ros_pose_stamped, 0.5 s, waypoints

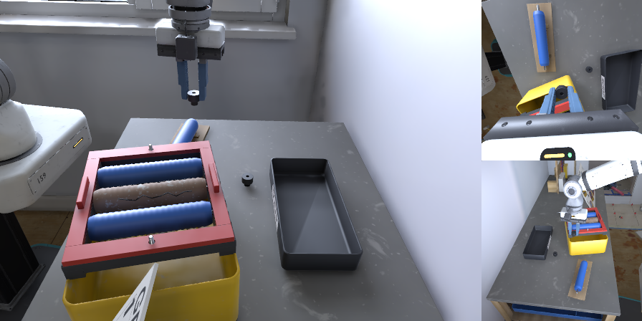R 537 -3 208, -1 0 -100, 100 5 -1, 23. Camera 713 -589 482, -11 81 -58, 99 16 3
pose: {position: {x: 0.5366, y: -0.0031, z: 0.2081}, orientation: {x: -0.690, y: -0.724, z: 0.004, w: 0.001}}
gripper: {position: 0.0227}

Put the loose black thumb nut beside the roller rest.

pose: {position: {x: 0.5730, y: 0.0718, z: 0.1462}, orientation: {x: -0.949, y: -0.317, z: 0.005, w: 0.002}}
gripper: {position: 0.0005}
